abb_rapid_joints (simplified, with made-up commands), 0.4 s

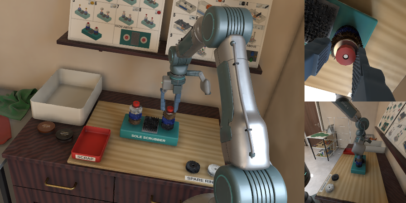R joints -12 41 90 -4 50 -166, 624 115 172, 0 -5 -100, 2 -100 5, 37. Torso joints 330. Camera -409 270 855, 84 -5 -54, 1 -99 11
MoveAbsJ [-12.2,40.7,90.2,-4.0,49.7,-166.2], v10, fine, tool0;
g_MoveTo 36.9;
Set_torso [329.5];

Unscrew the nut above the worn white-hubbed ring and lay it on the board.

MoveAbsJ [-12.0,40.4,90.8,-3.5,50.1,-149.5], v20, fine, tool0;
